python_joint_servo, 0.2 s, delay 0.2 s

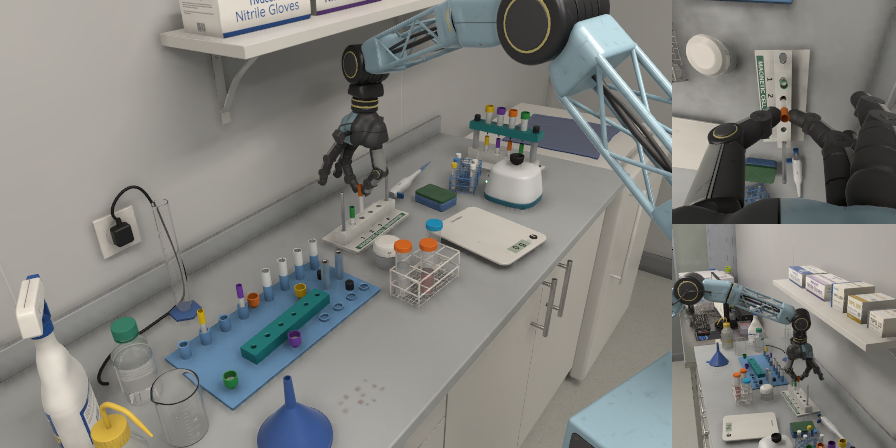R joints -5 45 -2 68 8 68 -17, 877 82 1029, -2 10 -99, 96 29 1, 7, tips 0 -15 176, 30 95 176, 0 15 178, -30 100 174. Torso joints 480. Base. Camera -105 710 1592, 76 -43 -50, -52 -85 -5
arm.servo_j([-0.086, 0.783, -0.038, 1.186, 0.140, 1.192, -0.294])
arm.gripper.move(0.007)
arm.move_thumb(0.000, -0.015, 0.176)
arm.move_index(0.030, 0.095, 0.176)
arm.move_middle(0.000, 0.015, 0.178)
arm.move_ring(-0.030, 0.100, 0.174)
torso.move(0.480)
base.move(0.000, 0.000, 0.000)

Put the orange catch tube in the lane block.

arm.servo_j([-0.086, 0.783, -0.038, 1.225, 0.142, 1.136, -0.292])
arm.gripper.move(0.000)
arm.move_thumb(0.000, -0.008, 0.172)
arm.move_middle(0.000, 0.001, 0.172)
arm.move_ring(-0.030, 0.100, 0.175)
